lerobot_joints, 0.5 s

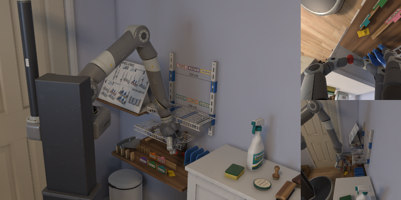R joints 29 54 -7 112 -53 14 11, 429 -349 176, -6 -28 -96, 100 1 -6, 15, tips 0 -22 158, 30 99 175, 0 17 161, -30 98 175. Torso joints 931. Base. Camera -1366 -697 1131, 91 25 -34, 26 -97 0
{"j1.pos": 29.0, "j2.pos": 54.2, "j3.pos": -7.1, "j4.pos": 111.8, "j5.pos": -53.2, "j6.pos": 14.4, "j7.pos": 10.8, "grip.pos": 10, "thumb_x.pos": 0.0, "thumb_y.pos": -21.6, "thumb_z.pos": 158.1, "index_x.pos": 30.3, "index_y.pos": 98.5, "index_z.pos": 174.7, "middle_x.pos": 0.0, "middle_y.pos": 16.9, "middle_z.pos": 160.7, "ring_x.pos": -30.3, "ring_y.pos": 98.1, "ring_z.pos": 174.7, "t1.pos": 930.7, "forward.pos": 0.0, "left.pos": 0.0, "turn_left.pos": 0.0}

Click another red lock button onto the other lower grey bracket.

{"j1.pos": 19.0, "j2.pos": 42.7, "j3.pos": -13.7, "j4.pos": 119.8, "j5.pos": -62.5, "j6.pos": 17.6, "j7.pos": 2.8, "grip.pos": 0, "thumb_x.pos": 0.0, "thumb_y.pos": -12.6, "thumb_z.pos": 153.0, "index_x.pos": 30.3, "index_y.pos": 95.6, "index_z.pos": 175.7, "middle_x.pos": 0.0, "middle_y.pos": 2.9, "middle_z.pos": 153.5, "ring_x.pos": -30.3, "ring_y.pos": 95.1, "ring_z.pos": 175.7, "t1.pos": 930.5, "forward.pos": 0.0, "left.pos": 0.0, "turn_left.pos": 0.0}
